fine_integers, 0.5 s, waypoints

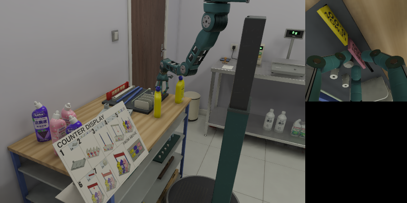R 468 -276 60, 1 17 -98, -49 86 15, 22, tips 0 -19 153, 17 10 153, -17 10 152. Base. Camera -140 1268 718, 37 -84 -41, -91 -41 2
46769,-27639,5964,-7826,29793,2573,2155,0,-1876,15284,1664,961,15292,-1667,962,15233,0,0,0

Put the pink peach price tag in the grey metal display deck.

46803,-27624,4690,-7815,29747,2648,2050,0,-1680,15234,1509,858,15244,-1572,894,15235,-13,0,2
